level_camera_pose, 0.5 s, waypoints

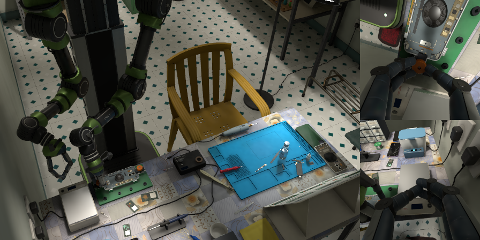R -447 1241 894, 34 58 -74, -91 0 -42, 0, tips 0 -3 140, 12 2 144, -12 2 145. L -326 1340 939, 0 100 0, 62 1 -79, 14, tips 0 17 144, 12 -15 146, -12 -13 146. Base. Camera 1398, 1 72 70, 100 -1 0
R388810474534558426409500458000t500500500i500500500m500500500 L418835485500600500562501421014t500500500i500500500m500500500 B500500500

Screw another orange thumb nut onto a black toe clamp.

Rt500515491i500486492m500486492 L418835485500600500531500405000t500469483i500525488m500523488
